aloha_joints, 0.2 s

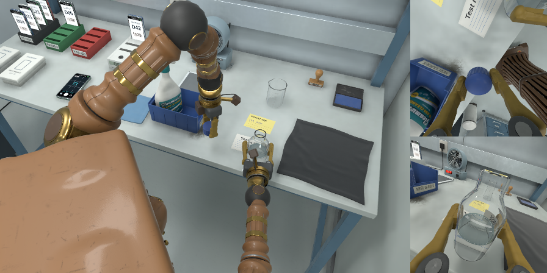R joints 46 -10 110 53 -55 -1 93, 540 265 75, 50 86 -13, 87 -50 0, 69. L joints 131 1 -25 110 41 -29 124, 418 381 109, 1 0 -100, -1 -100 0, 44. Torso joints 463. Camera 122 -289 892, 25 61 -75, 92 -39 0
[2.285, 0.017, -0.443, 1.915, 0.719, -0.501, 2.169, 0.44, 0.795, -0.179, 1.924, 0.926, -0.952, -0.026, 1.615, 0.69, 0.463]

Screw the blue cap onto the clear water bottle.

[2.386, -0.103, -0.494, 1.894, 0.680, -0.676, 2.254, 0.35, 0.799, -0.176, 1.917, 0.928, -0.948, -0.022, 1.620, 0.59, 0.463]
